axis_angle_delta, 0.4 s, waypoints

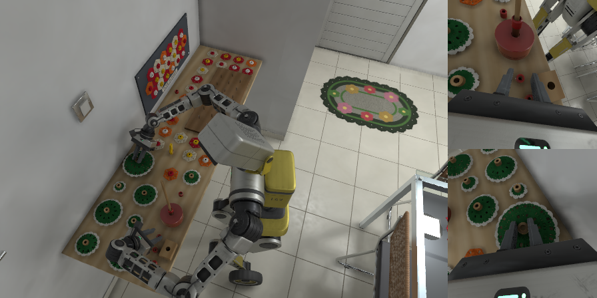R 568 -167 70, 36 62 -70, 87 -50 0, 22. L 405 191 60, -45 -54 -71, -77 64 -1, 37. Base. Camera 127 577 1288, 2 -57 -82, -100 -7 3

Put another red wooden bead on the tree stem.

right position: -3.3 4.0 8.9; rotation: -0.04 -0.02 1.00 4.5; gripper: 2.1
left position: 0.0 0.0 0.0
base: 0.0 0.0 0.0
